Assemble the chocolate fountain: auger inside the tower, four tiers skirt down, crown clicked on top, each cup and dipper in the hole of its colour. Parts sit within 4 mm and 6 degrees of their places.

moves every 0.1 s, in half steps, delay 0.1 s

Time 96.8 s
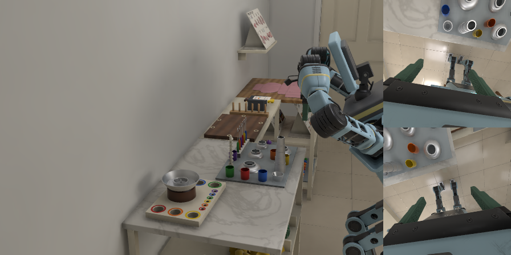C519 R640644751499600500540501592110e663626815 L608639675499600500540500592110e608621607

hold
R500494500 L500494500
R502482499e504482499 L502482499e504482499
R502466499e508464497 L502466499e506466498
R502454499501500502500e509454497 L502454499501500502500e506456500
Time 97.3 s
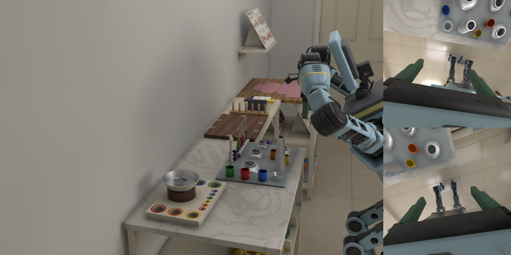C519 R640641751499600500540501592110e663624815 L608635675499600500540500592110e609620607

R500446500e508452493 L502448499e507454502
R500450500e506456494 L500450500e507456502
R500462500e505462496 L500460500e504462501
R500466500e506462498 L500464500e504462499
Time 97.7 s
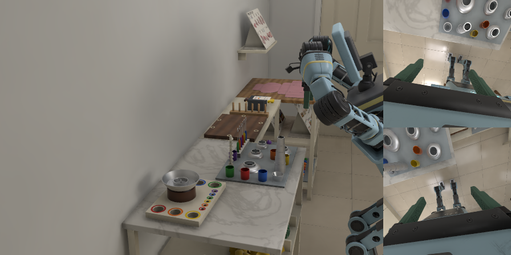C519 R640630751498600500540501592110e665614814 L608625674499600500540500592110e610610607

R500460500e508458497 L500460500e506458498
R500458500e508458497 L498460501e504458501
R498464501e506462498 L498466501e504462499
R496476501e505468503 L498476501e503466497
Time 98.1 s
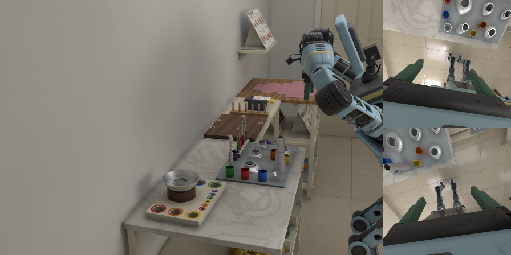C519 R640621751498600500540501592110e667605813 L608616674499600500540501592110e611601607

R498492501499500498500 L498490501499500498500
L498500501
hold
R500496500
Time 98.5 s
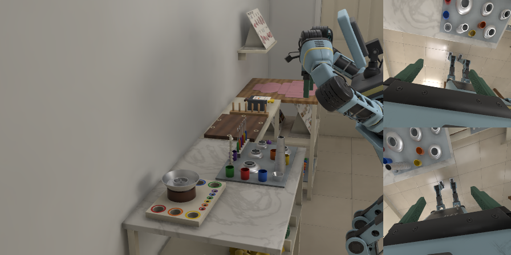C519 R640620751500600500540500592110e667602814 L608615675500600500540501592110e611597607

hold
hold
B502503497
B504509493
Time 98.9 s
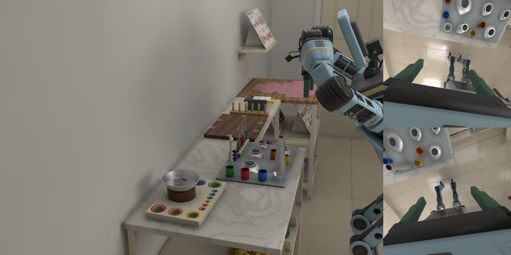C519 R640620751499600500540501592110e667601814 L608614675499600500540501592110e611597607

B507515488
B510521484
B513526480
B515530476
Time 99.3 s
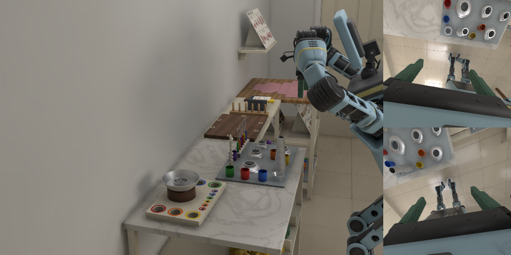C519 R636619749499600500543501590110e666601811 L601614674499600500544501590110e604597606

B516532474
B517534473
B518534473
B518534472
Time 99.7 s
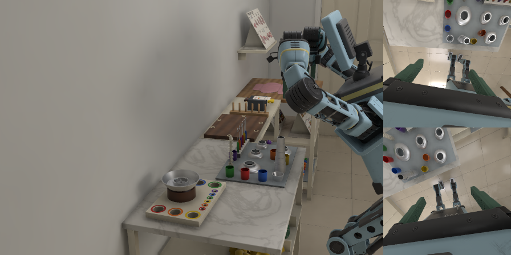C519 R628619745499600500550501586110e663601805 L587614673499600500551501586110e585597605

B516532474
B514529477
B513525480
B510520483
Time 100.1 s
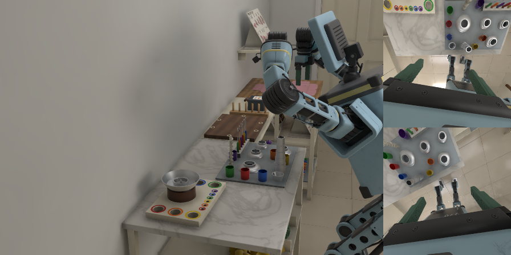C519 R620620742499600500557500582110e659601798 L573614673500600500557500582110e566597606

B507515488
B504509493
hold
hold
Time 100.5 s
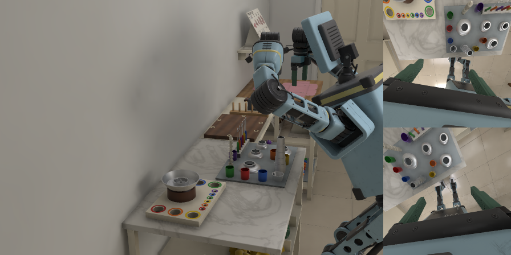C519 R616620740499600500559500580110e657601795 L567614673500600500560500580110e556597606

hold
hold
hold
hold
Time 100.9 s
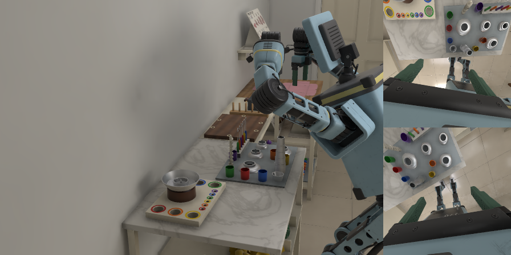C519 R617619741499600500559501580110e657601795 L568614673499600500560501580110e556597606

hold
hold
E511506
E533519
E555531
